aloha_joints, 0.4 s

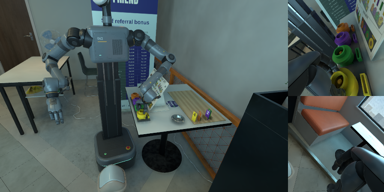R joints -37 47 -3 128 26 -46 18, 374 -369 914, -1 -2 -100, 100 9 -1, 34, tips 17 22 123, 26 72 125, 6 72 124, -13 40 67. L joints 33 55 -71 108 89 -80 -111, 316 184 825, -1 0 -100, 95 30 -1, 38, tips 17 -19 123, 26 -75 124, 6 -73 124, -13 -41 57. Torso joints 792. Base. Camera 1210 -183 1484, -81 34 -48, 37 93 5
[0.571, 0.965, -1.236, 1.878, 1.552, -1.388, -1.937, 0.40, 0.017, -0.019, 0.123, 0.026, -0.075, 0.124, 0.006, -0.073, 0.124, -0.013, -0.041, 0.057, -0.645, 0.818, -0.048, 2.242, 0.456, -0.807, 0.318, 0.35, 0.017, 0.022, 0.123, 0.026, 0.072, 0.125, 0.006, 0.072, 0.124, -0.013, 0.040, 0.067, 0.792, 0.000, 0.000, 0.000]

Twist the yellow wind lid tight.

[0.705, 0.828, -1.438, 1.868, 1.356, -1.627, -2.325, 0.24, 0.020, -0.051, 0.113, 0.025, -0.059, 0.121, 0.006, -0.057, 0.119, -0.013, -0.042, 0.056, -0.642, 0.819, -0.048, 2.244, 0.455, -0.812, 0.320, 0.36, 0.017, 0.021, 0.123, 0.026, 0.073, 0.125, 0.006, 0.072, 0.124, -0.013, 0.040, 0.067, 0.791, 0.000, 0.000, 0.000]
